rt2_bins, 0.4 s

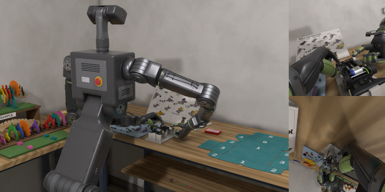R 378 -189 42, 5 100 1, -3 1 -100, 6, tips 16 31 124, 16 59 126, 7 45 63, -10 43 56, -22 42 51. L 383 -110 46, 51 -56 -65, -76 7 -65, 8, tips 17 -31 124, 16 -63 125, 7 -45 62, -10 -43 56, -22 -41 51. Base. Camera -1182 -1092 664, 80 56 -23, 57 -82 0

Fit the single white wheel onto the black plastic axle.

0 127 129 127 125 128 128 255 128 128 128 128 128 128 128 128 128 128 128 128 128 128 128 128 128 128 128 128 128 255 128 128 128 128 128 128 128 128 128 128 128 128 128 128 128 128 128 128
